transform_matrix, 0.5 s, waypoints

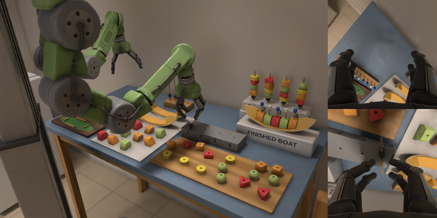R 472 -33 96, 17 17 -97, -73 69 0, 30, tips 18 -23 147, 18 23 147, -18 23 147, -18 -23 147. L 362 479 175, 15 14 -98, 94 -31 10, 126, tips 18 74 147, 18 -74 147, -18 -74 147, -18 74 147. Base. Camera 37 -910 583, 31 85 -43, 92 -38 -8
right matrix: -0.665 -0.728 0.167 0.472 -0.707 0.685 0.173 -0.033 -0.241 -0.003 -0.971 0.096; gripper: 0.030; thumb: 0.018 -0.023 0.147; index: 0.018 0.023 0.147; middle: -0.018 0.023 0.147; ring: -0.018 -0.023 0.147
left matrix: 0.293 0.945 0.148 0.362 0.939 -0.313 0.141 0.479 0.180 0.098 -0.979 0.175; gripper: 0.126; thumb: 0.018 0.074 0.147; index: 0.018 -0.074 0.147; middle: -0.018 -0.074 0.147; ring: -0.018 0.074 0.147
base: 0.000 0.000 0.000

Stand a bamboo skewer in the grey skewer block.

right matrix: -0.660 -0.733 0.164 0.472 -0.712 0.680 0.174 -0.033 -0.239 -0.002 -0.971 0.057; thumb: 0.018 -0.021 0.147; index: 0.018 0.022 0.147; middle: -0.018 0.021 0.147; ring: -0.018 -0.021 0.147
